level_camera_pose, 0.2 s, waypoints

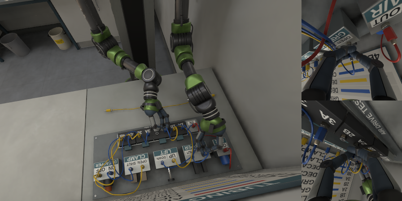R 23 628 201, 39 64 -66, 60 37 71, 0, tips 0 -4 142, 12 -2 142, -12 13 146. L 197 615 100, -12 71 -69, 87 -27 -42, 0, tips 0 4 142, 12 2 142, -12 -13 147. Base. Camera 707, -4 87 48, 100 5 0
R506657300539564434560537571000t500500500i500500500m500500500 L549654275488571431587473458000t500500500i500500500m500500500 B500500500

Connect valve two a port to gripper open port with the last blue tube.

R506658300538565434560537571000t500528479i500481487m500470484 L549655275488572431587474458000t500471478i500519487m500532481
